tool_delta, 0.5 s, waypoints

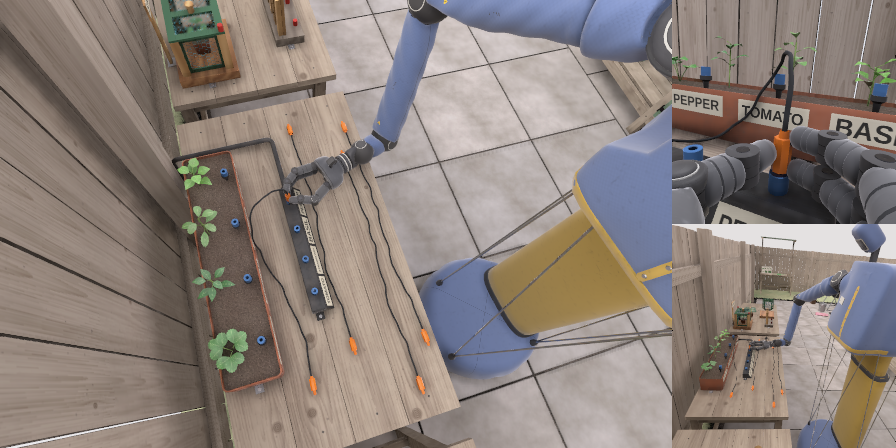R -81 1093 535, -82 3 -57, -57 -3 82, 9, tips 0 -18 176, 15 14 178, -15 13 177. Base. Camera 1170, 5 93 37, 100 -5 0

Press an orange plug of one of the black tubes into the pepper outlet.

R500500500500499500509t500496500i500505500m500506500 B500500500
